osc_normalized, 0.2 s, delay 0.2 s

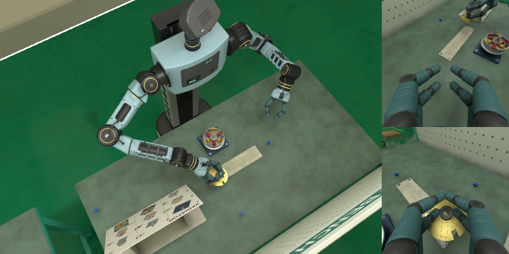R 519 -147 102, 61 59 -53, 70 -71 1, 0, tips 19 -7 130, 19 7 130, -19 22 131, -19 -18 132. L 416 222 138, 44 -63 -64, -82 -57 0, 17, tips 18 17 131, 19 -17 131, -19 -17 131, -19 16 131. Base. Camera 760 -418 1463, -34 19 -92, 52 85 -2

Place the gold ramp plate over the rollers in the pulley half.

[-0.279, 0.147, 0.060, 0.008, 0.012, 0.376, 1.00, 0.000, 0.000, 0.000, 0.000, 0.000, 0.000, 0.000, 0.000, 0.000, 0.000, 0.000, 0.000, 0.000, 0.000, 0.000, 0.000, 0.000, 0.000, 0.69, 0.000, 0.000, 0.000, 0.000, 0.000, 0.000, 0.000, 0.000, 0.000, 0.000, 0.000, 0.000, 0.000, 0.000, 0.000]
